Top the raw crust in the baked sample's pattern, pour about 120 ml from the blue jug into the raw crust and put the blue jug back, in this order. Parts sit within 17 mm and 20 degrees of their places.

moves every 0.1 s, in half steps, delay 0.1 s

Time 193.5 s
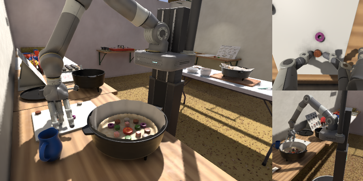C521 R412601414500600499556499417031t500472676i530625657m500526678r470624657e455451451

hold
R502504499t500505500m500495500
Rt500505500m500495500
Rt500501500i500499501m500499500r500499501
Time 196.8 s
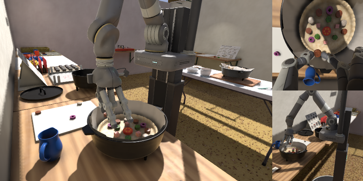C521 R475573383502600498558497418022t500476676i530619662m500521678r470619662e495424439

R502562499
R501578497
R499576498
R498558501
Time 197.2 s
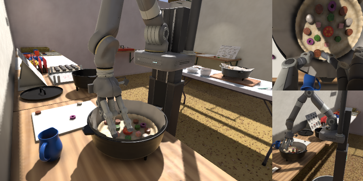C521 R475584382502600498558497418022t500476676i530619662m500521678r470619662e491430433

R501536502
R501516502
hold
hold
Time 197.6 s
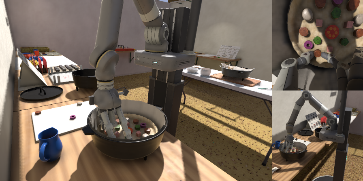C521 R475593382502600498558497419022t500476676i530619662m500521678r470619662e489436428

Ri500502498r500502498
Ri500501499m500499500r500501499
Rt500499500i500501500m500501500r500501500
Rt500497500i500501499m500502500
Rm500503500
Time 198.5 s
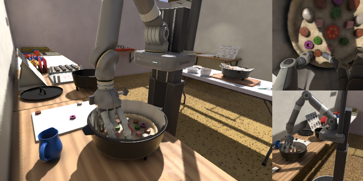C521 R475593382502600498558497419028t500473676i530620661m500525678r470619662e489436428

R501482502i500501500
R504464503i500504497r500503497
R506438503i500505496r500505496
R504420507500498500500i500505496
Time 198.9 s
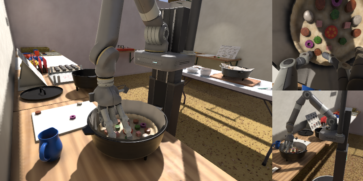C521 R476589383502600497558497418029t500473676i530619662m500525678r470618663e490433430

R491418525500496500500
R473426545502494499500i500502498r500505496
R456450564502492499500r500504496e502464561
R442474576502492499500r500503497
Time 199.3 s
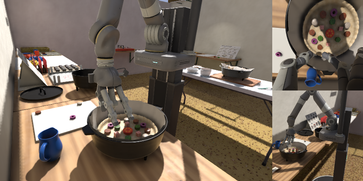C521 R472570390501600497561497421029t500473676i530624658m500525678r470622659e494420446

R438492583502494499500
R436500582500494500500
R437508584500494500500
R438514583503494501500
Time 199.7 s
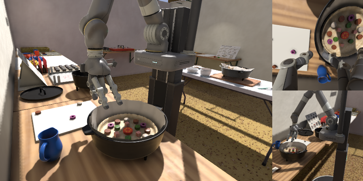C521 R459568408502600497565497424029t500473676i530625657m500525678r470624657e488418457

R437518581503492501500
R439524580500492500500
R442530581500494500500
R444534580501494502500
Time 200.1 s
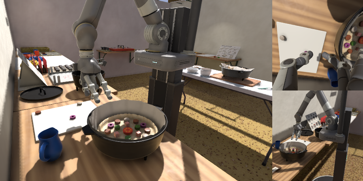C521 R445573426502600498569497428029t500473676i530625657m500525678r470625657e479421466

R444538577501494502500
R444542577501494502500
R446544576501492502500
R448546575501492502500
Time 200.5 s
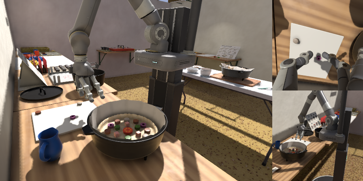C521 R434581441502600498572497431029t500473676i530625657m500525678r470625657e471425471

R454544569501494502500
R458538560501496502500
R466528546501496502500
R477520533
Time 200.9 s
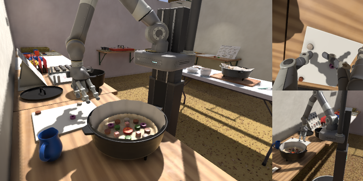C521 R423591457502600499576498435029t500473676i530625657m500525678r470625657e460434481

R488512520500498500500
R493506508
R497502502
R500500500
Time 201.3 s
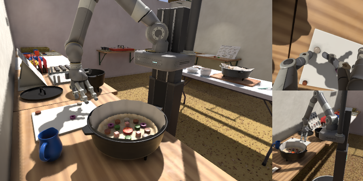C521 R420594461502600498577498436029t500473676i530625657m500525678r470625657e458436483

hold
hold
R500524500t500498500m500502500
R502546499
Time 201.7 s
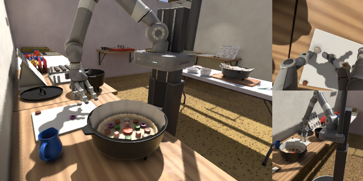C521 R420594461501600499577498436029t500473676i530625657m500525678r470625657e457437482

R502542499m500502500
R500522500
hold
hold
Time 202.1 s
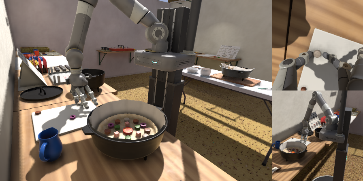C521 R420601461502600499577498436032t500471676i530625657m500527678r470625657e454442481

hold
Rt500504500m500496500
Rt500505500m500495500
Rm500495500
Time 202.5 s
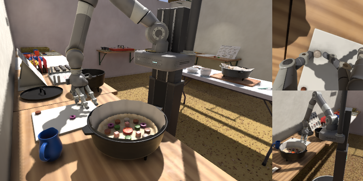C521 R420601461501600499577498436032t500471676i530625657m500526678r470625657e454442481

Rt500505500m500495500
Rt500505500m500495500
Rt500501500m500499500
Ri500498502m500498499r500498502
Ri500496503r500496503
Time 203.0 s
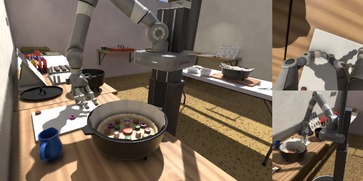C521 R420601461501600499577498436022t500476676i530624657m500522679r470624657e454441481

R500498500t500502500i500495504m500496499r500495504
R500488500i500496503r500496503
R501476497
R506456490t500502499i500498502m500497499r500498502
R513440479500498500500
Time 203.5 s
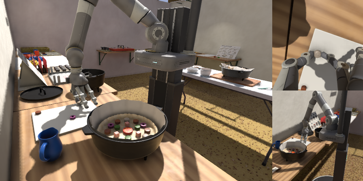C521 R420599461502600499577498436021t500476676i530620661m500521678r470620661e455440481

R530440456500496500500e546452476
R545446433500494500500
R553452422502494499500
R554458420501494497500
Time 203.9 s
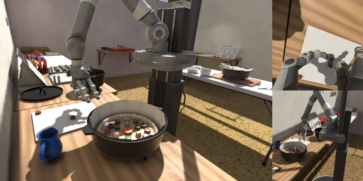C521 R428585449501600499579498439021t500476676i530618662m500520678r470618662e468427475

R554460420499492498500
R553462418499492498500
R554464417500494500500
R556468416500494500500
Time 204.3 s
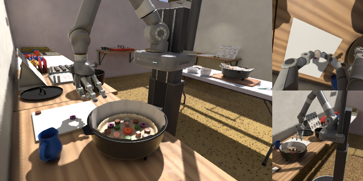C521 R440576431502600499582498443021t500477676i530618663m500520678r470618663e477422467

R557472418499494498500
R554474417499494498500
R555480414499494498500
R557486413499492498500
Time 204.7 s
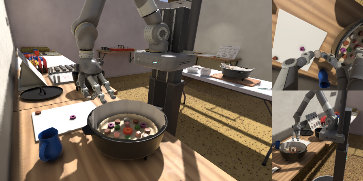C521 R451570415502600499584498447021t500477676i530618663m500520678r470618663e483420461

R559492412499492498500
R559496412500494500500
R557500413500494500500
R558504415499494498500
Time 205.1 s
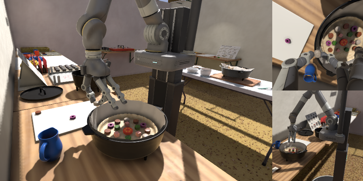C521 R464568396502600499587498451021t500477676i530618663m500520678r470618663e487421452

R552508421497494499500
R544514432497494499500
R535516448
R525514463500496500500
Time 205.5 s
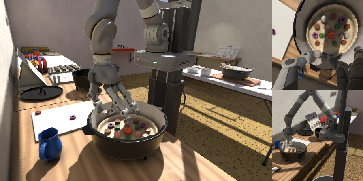C521 R476570379503600499589497455021t500477676i530618663m500520678r470618663e490425441

R513510479
R506506490
hold
hold
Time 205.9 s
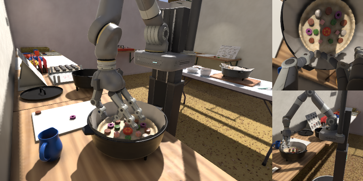C521 R479573373503600499590497457021t500477676i530618663m500520678r470618663e490428436

hold
R500530500
R500562500
R500578500e490542457
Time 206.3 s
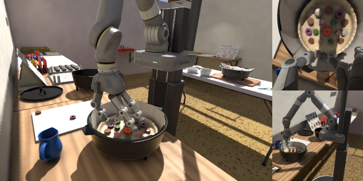C521 R479577373503600499590497457021t500477676i530618663m500520678r470618663e490430435

R502576499
R503556501
R499534503
R498516501
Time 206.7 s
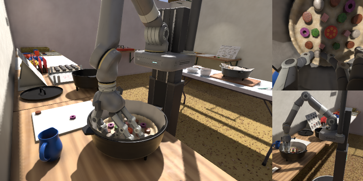C521 R479592373503600499590497456021t500477676i530618663m500520678r470618663e487440426

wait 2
Rm500498500
Rt500501500m500499500
Rt500499500m500501500
Rt500497500m500502500
Rt500496500m500504500
Rt500495500m500505500
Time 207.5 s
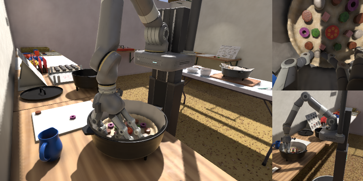C521 R479593373503600499590497457023t500475676i530618663m500522678r470618663e487440426

Ri500503497m500505500r500503497
Ri500505496r500505496
Ri500505495r500505496
Ri500504497r500504497
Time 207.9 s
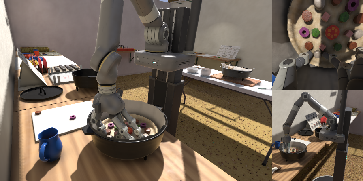C521 R479593373503600499590497457033t500471676i530622659m500527678r470623659e487440425

R500496500i500502498
R501482502r500501499
R502464503
R504440507i500503497
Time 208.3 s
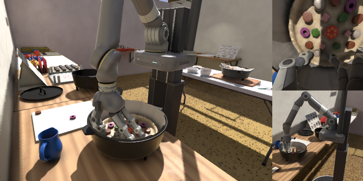C521 R479590373503600499590497457033t500471676i530622660m500527678r470624658e487439426

R500422509r500502498
R480418518
R459426530
R434448537500498500500
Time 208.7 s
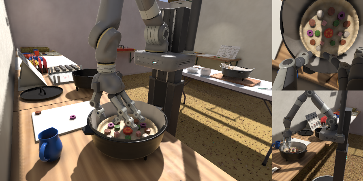C521 R477574376502600499590497457033t500471676i530622659m500527678r470623659e490429436

R418474541
R408494545
R406502546
R409508546
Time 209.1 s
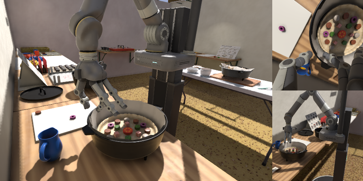C521 R456568387503600498591497458033t500471676i530622659m500527678r470623659e482426448

R412512547501498502500
R411516545
R412520547
R410522548
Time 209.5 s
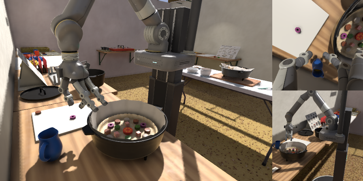C521 R439571395502600499591497459033t500471676i530622659m500527678r470623659e475429452

R412524547500498500500
R414528548
R416530547
R416530547
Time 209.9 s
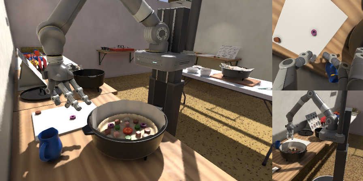C521 R420577406503600499591497459033t500471676i530622659m500527678r470623659e465436457

R416532547
R416532547501498502500
R414532548
R414532548
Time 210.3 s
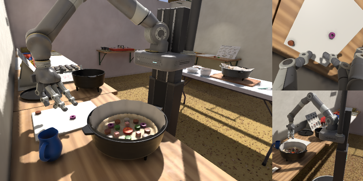C521 R401584416503600499592497460033t500471676i530622659m500527678r470623659e455445462

R416532547499500503500
R425528542
R434524537
R448518529501498502500
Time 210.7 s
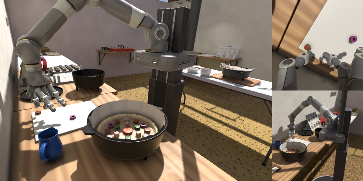C521 R383591426502600499592497461033t500471676i530622659m500527678r470623659e447457467

R462514521
R477508513
R490504506
hold
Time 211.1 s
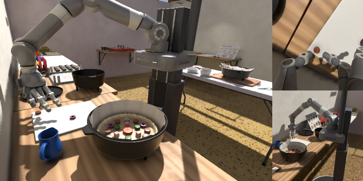C521 R376594430502600500592498461033t500471676i530622659m500527678r470623659e443464469

hold
hold
R500526500
R498548501499500503500
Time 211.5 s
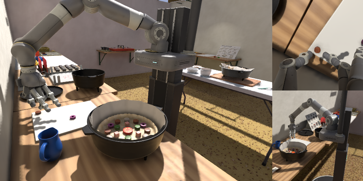C521 R375595430502600500592498461033t500471676i530622659m500527678r470623659e442466469

R498544501
R500522500
R503508501
hold
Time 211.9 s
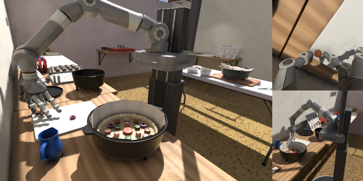C521 R375602430500600499592499461033t500471676i530622659m500527678r470623659e441469468

hold
Rt500505500i500502498m500494500r500502498
hold
hold
Rt500505500i500503497m500494500
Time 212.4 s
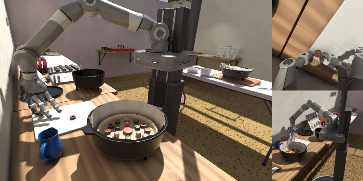C521 R375602431500600499592500461027t500473676i530622660m500524678r470622659e441469468

Rt500505500m500494500
Rt500501500m500499500
Ri500503497m500498499r500502498
R500504500i500502498r500501499
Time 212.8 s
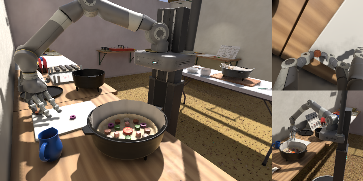C521 R375601430500600499592500462021t500476676i530621661m500521679r470622660e441469468

hold
R500500500i500502498r500501499
R500494500
R500484500
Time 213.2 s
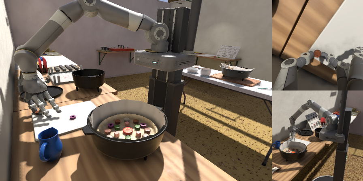C521 R375601430500600499592499461022t500476676i530619662m500521678r470620661e441469469

R507466496
R518448492500498500500
R537442479502494499500
R562452463501492497500
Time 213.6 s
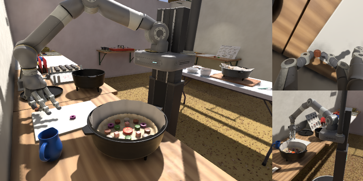C521 R377595430500600499593499462022t500475676i530618663m500521678r470619662e443463469

R580462451499490498500
R586468449500490500500e540442473
R587472451502490499500e541448470
R586474449501490497500e538454474
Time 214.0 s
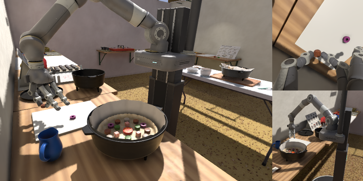C521 R393585420500600499595499469022t500475676i530618663m500521678r470619662e451450465

R586472449501490497500
R586472449499488498500
R586474449499488498500
R586474449501490497500
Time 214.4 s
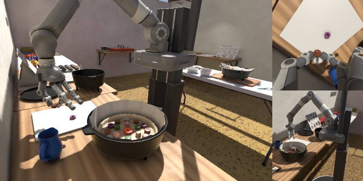C521 R412579409501600499597499477022t500475676i530618663m500521678r470619662e460440460

R586474449501490497500
R588474448499490498500
R588474448500490500500
R586478449502490499500
